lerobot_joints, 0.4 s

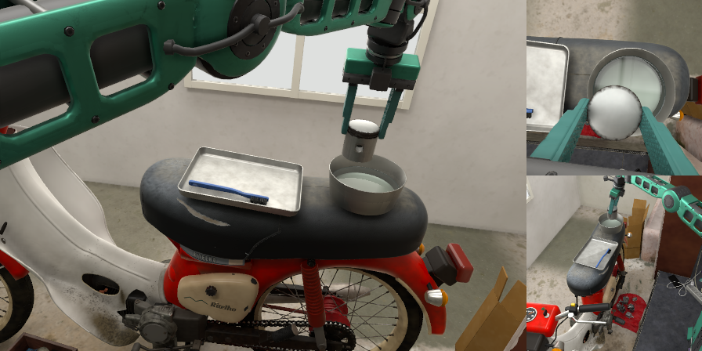R joints 41 73 8 24 -1 71 -31, 987 -606 774, 24 -2 -97, -12 -99 -1, 66. Camera 238 -408 1106, 85 1 -53, 4 -100 6
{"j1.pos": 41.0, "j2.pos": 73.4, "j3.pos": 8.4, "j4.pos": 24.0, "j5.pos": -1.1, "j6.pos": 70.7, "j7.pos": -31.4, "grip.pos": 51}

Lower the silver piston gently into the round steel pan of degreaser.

{"j1.pos": 43.2, "j2.pos": 70.8, "j3.pos": 9.0, "j4.pos": 35.8, "j5.pos": -0.4, "j6.pos": 57.8, "j7.pos": -29.7, "grip.pos": 43}
